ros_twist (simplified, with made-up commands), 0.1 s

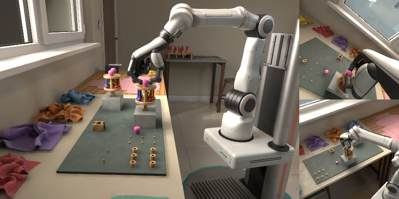R 549 54 189, -1 1 -100, 96 -29 -1, 8, tips 24 44 154, 25 85 156, 9 61 92, -14 58 81, -30 58 74. Base. Camera 745 937 410, -23 -93 -30, -97 23 1

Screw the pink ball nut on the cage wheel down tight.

twist: {linear: {x: -0.009, y: 0.001, z: 0.000}, angular: {x: -0.02, y: -0.03, z: -1.41}}
gripper: {position: 0.000}
thumb: {thumb_x: 0.000, thumb_y: 0.000, thumb_z: 0.000}
index: {index_x: 0.000, index_y: 0.000, index_z: 0.000}
middle: {middle_x: 0.000, middle_y: 0.013, middle_z: -0.013}
ring: {ring_x: 0.004, ring_y: 0.018, ring_z: -0.016}
little: {little_x: 0.000, little_y: 0.000, little_z: 0.000}
cmd_vel: {linear: {x: 0.000, y: 0.000}, angular: {z: 0.00}}
